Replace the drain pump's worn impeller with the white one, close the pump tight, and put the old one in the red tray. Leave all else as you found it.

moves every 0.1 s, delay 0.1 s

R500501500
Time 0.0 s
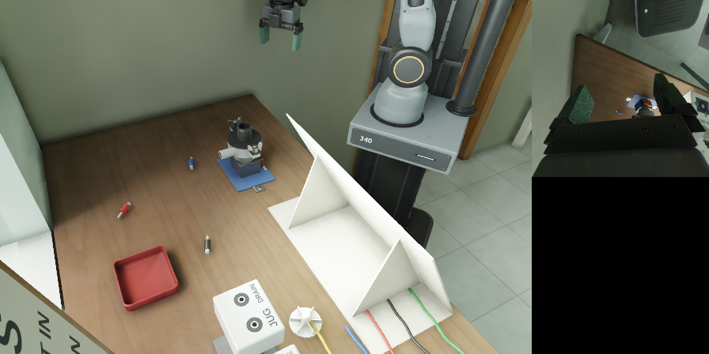C540 R515621545501600500588499452094e590541520

R500499500
R500493500e501492500
R500486500e500483500
R500480500e501478500
R500476500e502478499
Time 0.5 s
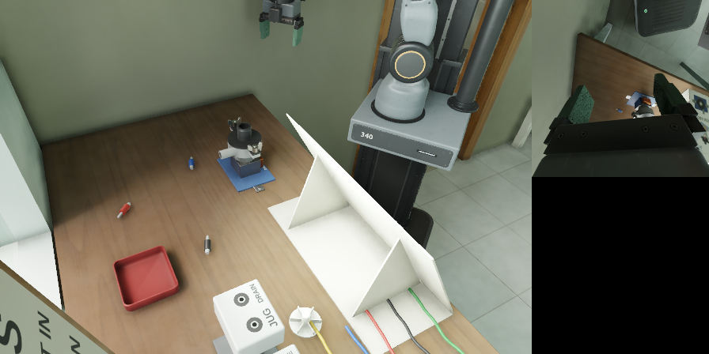C540 R515616545501600500588499452094e590538520

R500476500e502479499
R500478500e501480500
R500481500e501480500
R500481500e500480500
R500482500e500480500
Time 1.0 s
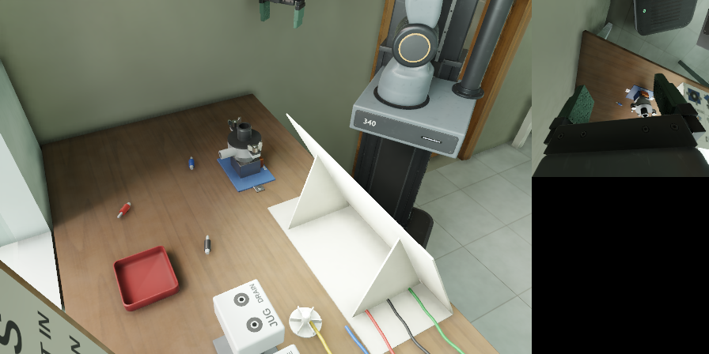C540 R516603545501600500588499452094e591526520

R500482500e500480500
R500483500e500480500
R500487500e499480500
R500493500e499486500
hold
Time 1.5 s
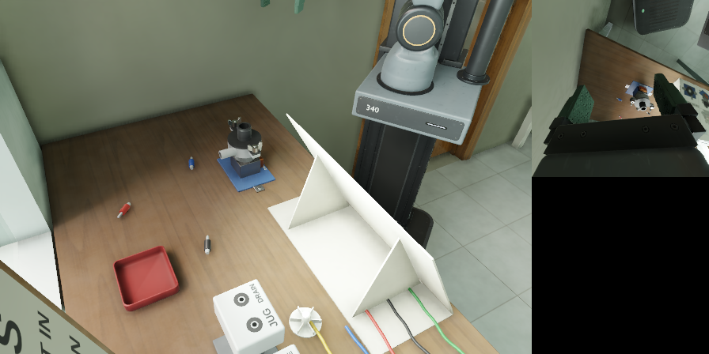C540 R516593545501600500588499452094e590515520

hold
hold
hold
hold
B504500498
B514500494
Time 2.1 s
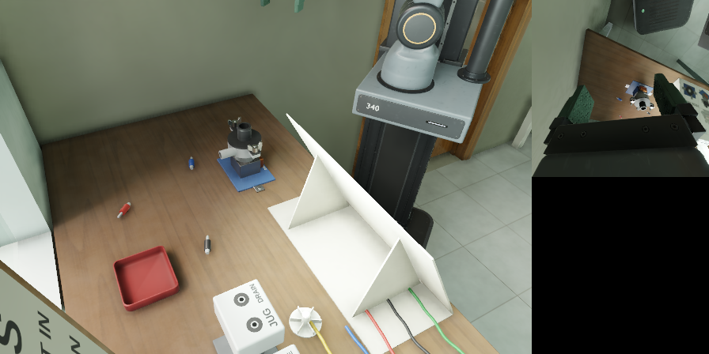C540 R515593545501600500588499452094e590514520

B527500488
B540499482
B550499477
B556499475
B559498474
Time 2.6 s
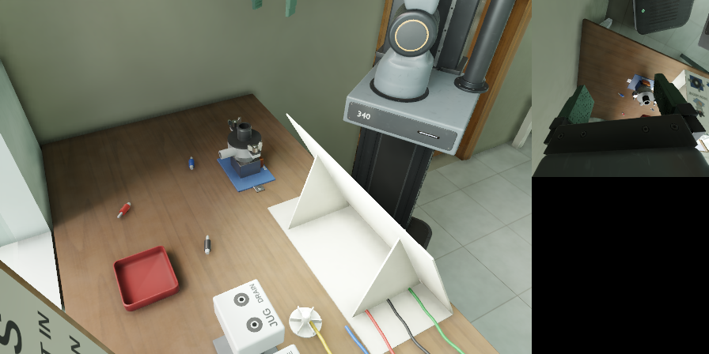C540 R508593535501600500585499448094e581514506

B559498473
B556499476
B550499480
B541499482
B529499487
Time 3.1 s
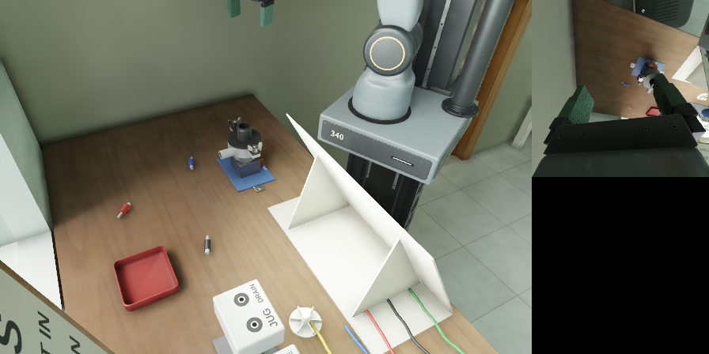C540 R493593518501600500580499440094e563514482

R501501501 B515500495
hold
hold
hold
hold
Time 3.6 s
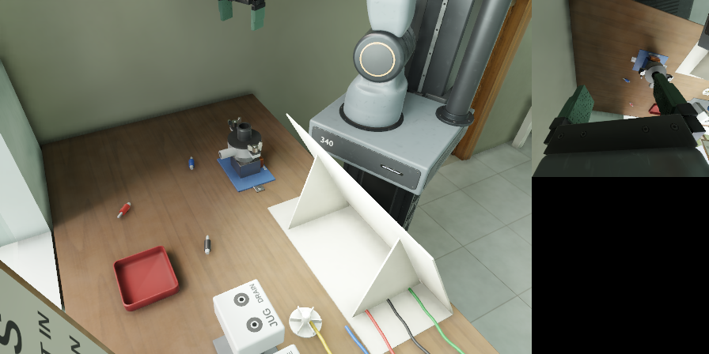C540 R489593514501600500578499438094e558514477

hold
hold
R498502486500503500460
R496504470500506500460
R495509459500508500460
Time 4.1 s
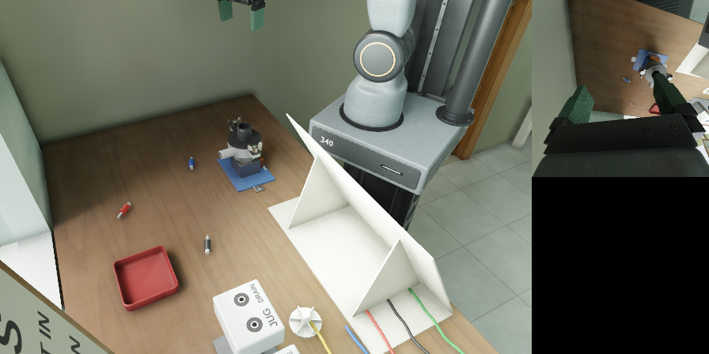C540 R489593512501600500577499436094e558514476

R494516454500510500500
R493525455499511501500
R494533460499511501460
R495540468499511500460
R496546475499511500460
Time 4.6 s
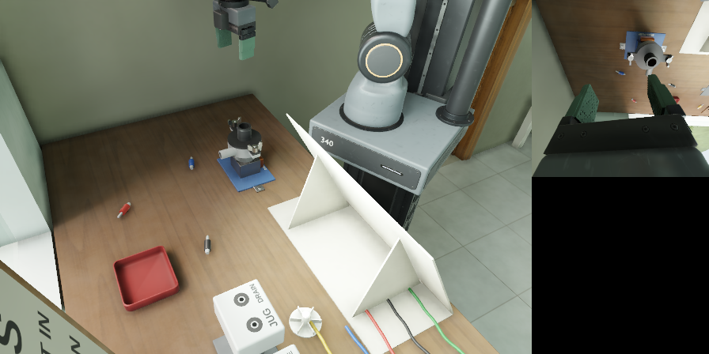C540 R486604489500600500564500423073e558514473

R497551483500511500460
R498551490500511501467
R499543495499509501500
R500532498499506500500
R501518499500503500500
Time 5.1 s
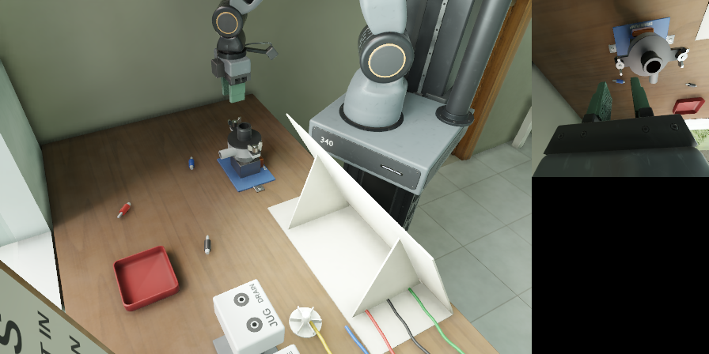C540 R484629480500600500547500412028e542518474

hold
hold
hold
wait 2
R500502500
hold
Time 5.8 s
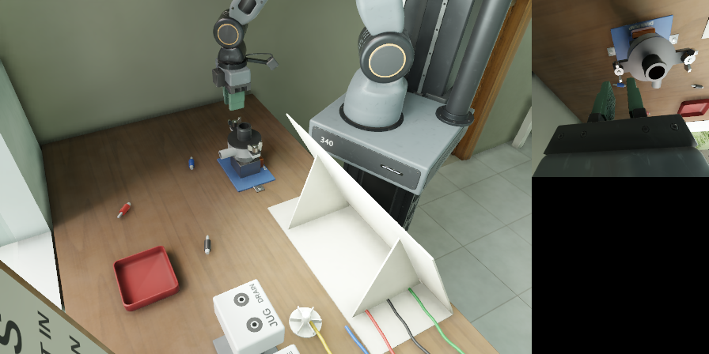C540 R485633480500600500545500411022e539519474

hold
hold
R500515500
R499528501
R499529501
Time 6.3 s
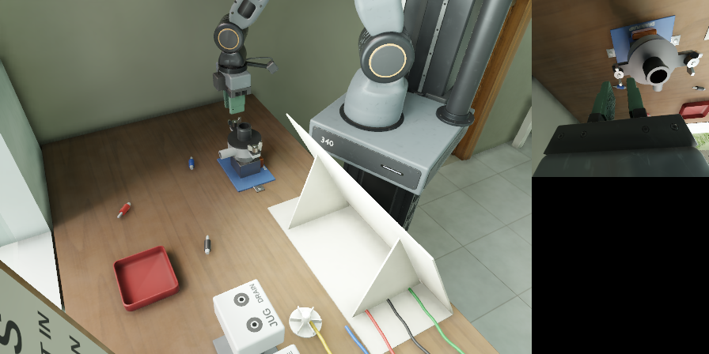C540 R485638480500600500545500411022e537520474

R500522501
R501512500
hold
hold
R500501500500500500478
hold
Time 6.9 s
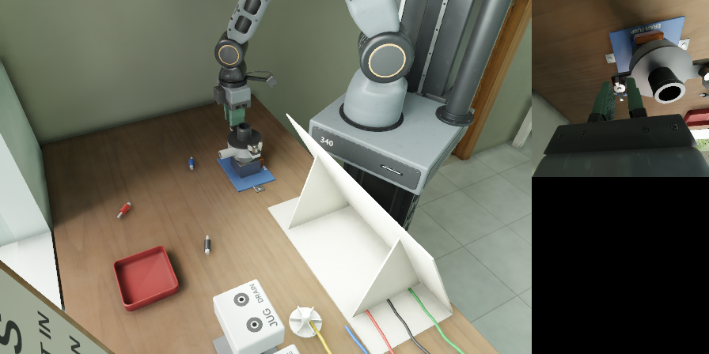C540 R485645480500600500545500411022e529524475

hold
hold
hold
hold
hold
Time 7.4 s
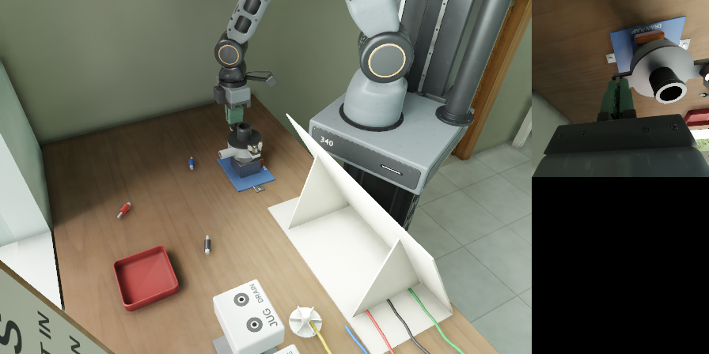C540 R484645481500600500545500411004e529524475

hold
R500501499500484500500
R500501499500468500500
R500501499500463500500
R500501499501465500536
R500501499501477500500
